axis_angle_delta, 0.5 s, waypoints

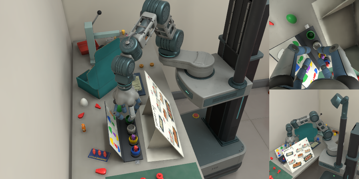R 517 175 122, 1 3 -100, -11 99 3, 38, tips 0 -28 158, 28 0 158, 0 28 158, -28 0 157. Base. Camera 727 990 1026, -22 -71 -67, -94 33 -4

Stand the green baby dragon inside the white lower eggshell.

position: 1.0 -11.8 2.3; rotation: 0.03 -0.09 -1.00 49.6; gripper: 3.8; thumb: 0.0 0.0 0.0; index: 0.0 0.0 0.0; middle: 0.0 0.0 0.0; ring: -0.1 0.0 0.0
base: 0.0 0.0 0.0
